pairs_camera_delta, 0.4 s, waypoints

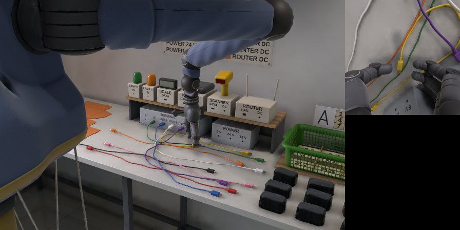R 92 111 1517, 8 91 40, -12 -39 91, 44, tips 0 -34 158, 15 32 160, -15 33 160. Base. Camera 662, 0 -94 -35

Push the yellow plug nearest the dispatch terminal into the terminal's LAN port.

position x=+1 y=+2 z=+2 rotation rx=+0.7 ry=-7.3 rz=-0.8 grip=-1 thumb thumb_x=+0 thumb_y=+0 thumb_z=+0 index index_x=+0 index_y=+0 index_z=+0 middle middle_x=+0 middle_y=+0 middle_z=+0 | base forward=+0 left=+0 turn_left=+0.0
